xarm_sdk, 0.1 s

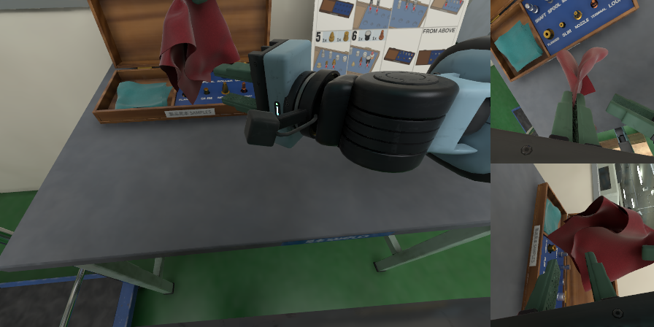R 504 1 181, 69 68 -25, 17 18 97, 33. L 569 34 279, 17 19 -97, -64 -73 -26, 3. Base. Head -4 53. Camera 231 -5 354, 60 -4 -80, -7 -100 0
right.set_servo_cartesian([504.5, 1.2, 181.0, 104.3, 0.6, 134.6])
right.set_gripper_position(253)
left.set_servo_cartesian([569.3, 33.9, 278.6, -165.1, -0.1, -41.1])
left.set_gripper_position(21)
base.move(0.0, 0.0, 0.0)
head.move(-4.0, 53.1)

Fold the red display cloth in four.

right.set_servo_cartesian([504.7, 1.5, 180.9, 104.3, 0.5, 134.6])
left.set_servo_cartesian([569.2, 34.1, 278.7, -165.1, -0.1, -41.1])
left.set_gripper_position(0)
base.move(0.2, 0.0, 0.0)
